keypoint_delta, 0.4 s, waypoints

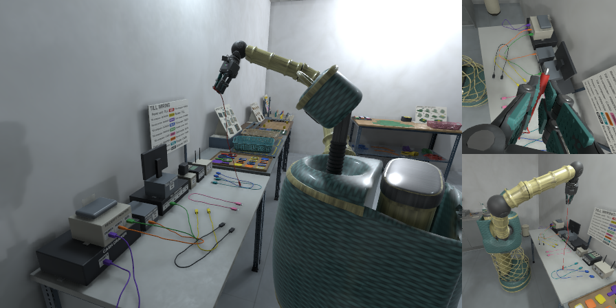R -57 66 1248, -43 82 -39, -67 0 74, 11. Base. Camera 1474, 1 31 95, 100 -2 0

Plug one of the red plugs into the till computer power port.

R443538423495499503502499495 B500500500
